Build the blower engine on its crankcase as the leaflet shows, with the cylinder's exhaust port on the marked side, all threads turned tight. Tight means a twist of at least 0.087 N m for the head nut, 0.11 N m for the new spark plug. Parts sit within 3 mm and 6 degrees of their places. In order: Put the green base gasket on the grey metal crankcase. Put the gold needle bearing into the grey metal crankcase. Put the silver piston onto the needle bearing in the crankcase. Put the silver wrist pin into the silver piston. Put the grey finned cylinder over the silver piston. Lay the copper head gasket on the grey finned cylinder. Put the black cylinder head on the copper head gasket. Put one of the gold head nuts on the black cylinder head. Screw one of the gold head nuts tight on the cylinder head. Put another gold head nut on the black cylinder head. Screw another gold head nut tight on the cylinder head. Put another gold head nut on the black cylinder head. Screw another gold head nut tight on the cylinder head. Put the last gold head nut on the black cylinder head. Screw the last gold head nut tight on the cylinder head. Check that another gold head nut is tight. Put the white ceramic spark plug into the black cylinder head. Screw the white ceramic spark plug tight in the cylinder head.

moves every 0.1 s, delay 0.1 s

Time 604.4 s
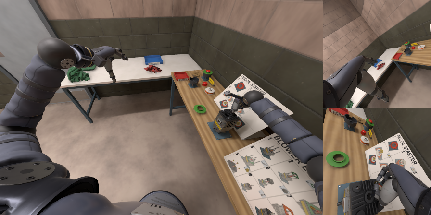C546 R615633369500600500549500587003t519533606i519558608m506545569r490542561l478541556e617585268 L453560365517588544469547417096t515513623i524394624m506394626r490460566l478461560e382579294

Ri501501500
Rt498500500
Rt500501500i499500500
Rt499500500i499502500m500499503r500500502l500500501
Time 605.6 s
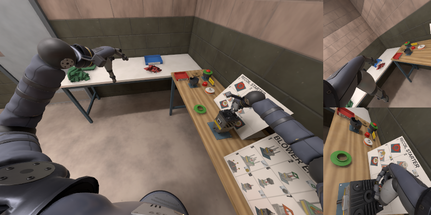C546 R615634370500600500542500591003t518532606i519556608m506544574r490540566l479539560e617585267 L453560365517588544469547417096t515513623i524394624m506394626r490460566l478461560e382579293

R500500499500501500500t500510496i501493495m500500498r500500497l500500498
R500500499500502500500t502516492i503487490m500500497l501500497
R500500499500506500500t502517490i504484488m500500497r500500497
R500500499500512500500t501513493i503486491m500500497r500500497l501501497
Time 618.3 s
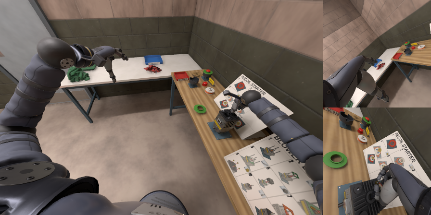C546 R615633369500600500552500586006t517531607i518562608m506543574r490540566l479539559e617585268 L453560365517588544469547417096t515513623i524394624m506394626r490460566l478461560e382579294

R500500500500493500500
hold
hold
Rt500505500i500495500
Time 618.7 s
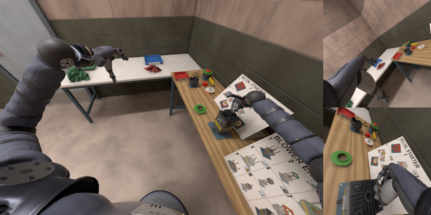C546 R615633369500600500542500591006t517531607i518562608m506543574r490540566l479539559e618585267 L453560365517588544469547417096t515513623i524394624m506394626r490460566l478461560e382579294

hold
Ri501495500
Rt500498499i500495500
Rt500498499i500495500
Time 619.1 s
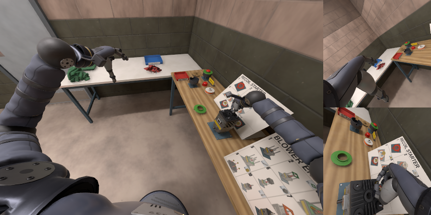C546 R615633369500600500542500591001t517534607i518557608m506543574r490540566l479539559e618585267 L453560365517588544469547417096t515513623i524394624m506394626r490460566l478461560e382579294

Rt501502498i501497498
Rt501511495i502491494m500500498r500500497l500500498
Rt502518491i503486490m500500497
Rt502518490i503484489m500500497r500500497l501500497
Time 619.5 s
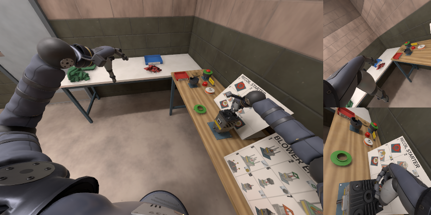C546 R615633369500600500542500591000t518534606i519555608m506543573r490540565l479539558e618585267 L453560365517588544469547417096t515513623i524394624m506394626r490460566l478461560e382579293

Rt502518489i503483488m500500497r500500497
Rt502518489m500500497r500500497l501501498
Ri503482488m500500497r500500497l500500498
Rm500500497r500500497l500500498
R500500500500502500500
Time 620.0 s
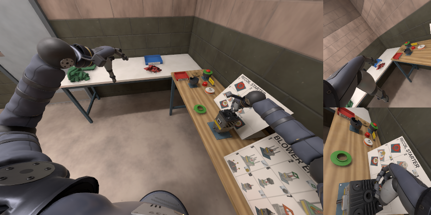C546 R615633369500600500542500591000t518535606i519555608m506543568r490540561l479540555e618585267 L453560365517588544469547417096t515513623i524394624m506394626r490460566l478461560e382579294

R500500500500504500500m500500497r500501497l500501498
R500500500499506500500
R500500500499507500500
R500500500500507500500m500501498r500501499l500501499
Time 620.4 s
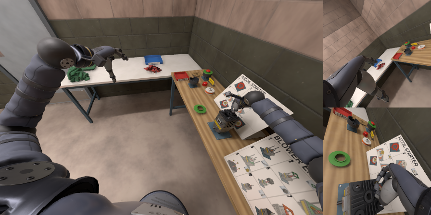C546 R615633369500600500547500588000t517535606i519555608m506543565r490541558l479540553e617585268 L453560365517588544469547417096t515513623i524394624m506394626r490460566l478461560e382579294

R500500499500507500500
R500500499500507500500
R500500500500507500500m500501499r499501499l500501499
R500500500499507500500
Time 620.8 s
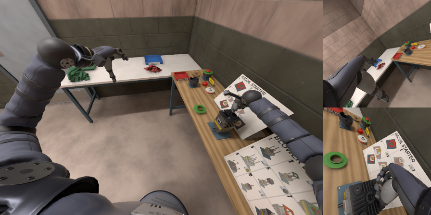C546 R615633369500600501556499583000t517535606i519555609m506544563r490541557l479541552e616586268 L453560365517588544469547417096t515513623i524394624m506394626r490460566l478461560e382579293

R500500499499507500500
R500500499500507500500
R500500499500506500500
R500500499500504501500
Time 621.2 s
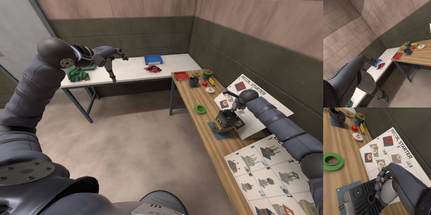C546 R615633369501600500564499577000t516535607i519555609m506545563r490542556l478542551e615586270 L453560365517588544469547417096t515513623i524394624m506394626r490460566l478461560e382579293

R500500500499503501500
R500500500499503500500
R500500499500503500500
R500500499500503500500
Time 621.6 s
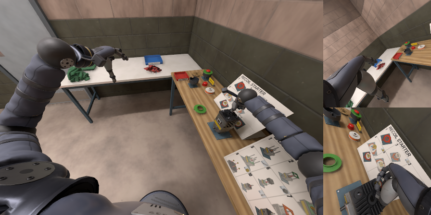C546 R615633369500600500568500573000t516535607i519555609m506545563r490542556l478542551e614586271 L453560365517588544469547417096t515513623i524394624m506394626r490460566l478461560e382579294

hold
R500500499500502500500
R500500499500503500500
hold
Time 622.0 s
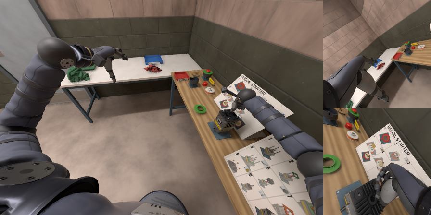C546 R615633369500600500570500571000t516535607i519555609m506545563r490542556l478542551e613586271 L453560365517588544469547417096t515513623i524394624m506394626r490460566l478461560e382579293

R500500499500502500500
R500500499500503500500
R500500499499503501500
R500500499499503501500
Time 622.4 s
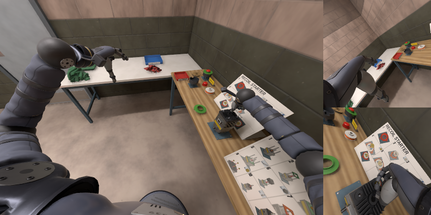C546 R615633369501600500573499568000t516535607i519555609m506545563r490542556l478542551e613586272 L453560365517588544469547417096t515513623i524394624m506394626r490460566l478461560e382579293

R500500499500502500500t505518489r500501499
R500500499500502500500
R500500499500503500500
R500500499500503500500
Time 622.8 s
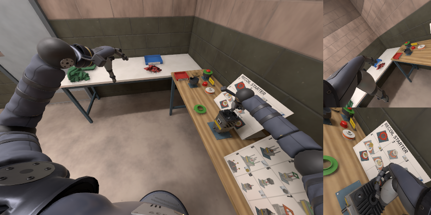C546 R615633369500600500575500566000t517535607i519555609m506545563r490543556l478542551e612586272 L453560365517588544469547417096t515513623i524394624m506394626r490460566l478461560e382579293

R500500499500502500500
R500500499500502500500
R500500499500503500500e500497502
R500500499500503501500
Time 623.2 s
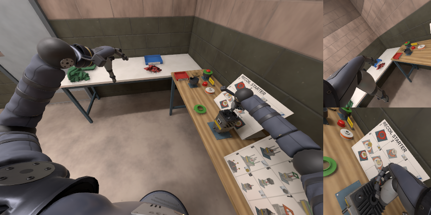C546 R615633369501600500577499563000t517535607i519555609m506545563r490543556l478542551e612587273 L453560365517588544469547417096t515513623i524394624m506394626r490460566l478461560e382579293

R500500499500502501500
R500500499499503500500
hold
R500500500500501500500
